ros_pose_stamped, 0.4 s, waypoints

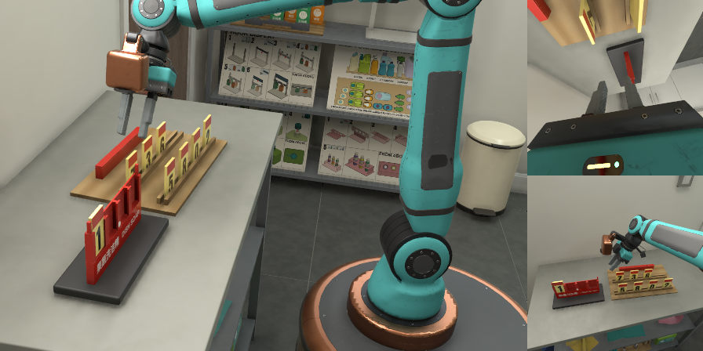R 613 311 162, -3 54 -84, -100 -6 0, 30. Camera 107 1343 673, 21 -86 -46, -96 -28 8
pose: {position: {x: 0.6126, y: 0.3106, z: 0.1623}, orientation: {x: -0.699, y: 0.658, z: 0.203, w: 0.191}}
gripper: {position: 0.0299}

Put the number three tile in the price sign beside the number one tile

pose: {position: {x: 0.6414, y: 0.1886, z: 0.1324}, orientation: {x: -0.695, y: 0.663, z: 0.201, w: 0.191}}
